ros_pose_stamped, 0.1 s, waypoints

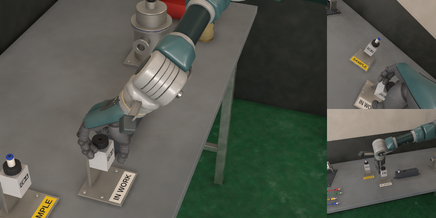R 618 73 134, 0 0 -100, 98 -19 0, 45, tips 15 17 124, 24 76 125, 6 77 125, -10 40 66, -21 39 59. Base. Camera 415 776 836, 10 -77 -63, -99 -14 1
pose: {position: {x: 0.6183, y: 0.0733, z: 0.1336}, orientation: {x: -0.770, y: -0.638, z: 0.002, w: 0.001}}
gripper: {position: 0.0447}
thumb: {thumb_x: 0.0148, thumb_y: 0.0166, thumb_z: 0.1240}
index: {index_x: 0.0237, index_y: 0.0760, index_z: 0.1250}
middle: {middle_x: 0.0062, middle_y: 0.0767, middle_z: 0.1252}
ring: {ring_x: -0.0099, ring_y: 0.0402, ring_z: 0.0657}
little: {little_x: -0.0212, little_y: 0.0387, little_z: 0.0591}
base: {forward: 0.0000, left: 0.0000, turn_left: 0.000}

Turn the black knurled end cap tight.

pose: {position: {x: 0.6261, y: 0.0425, z: 0.1341}, orientation: {x: -0.770, y: -0.638, z: -0.001, w: 0.001}}
gripper: {position: 0.0443}
thumb: {thumb_x: 0.0148, thumb_y: 0.0163, thumb_z: 0.1240}
index: {index_x: 0.0234, index_y: 0.0771, index_z: 0.1251}
middle: {middle_x: 0.0063, middle_y: 0.0764, middle_z: 0.1253}
ring: {ring_x: -0.0100, ring_y: 0.0404, ring_z: 0.0653}
little: {little_x: -0.0209, little_y: 0.0386, little_z: 0.0591}
base: {forward: -0.0002, left: -0.0002, turn_left: 0.000}
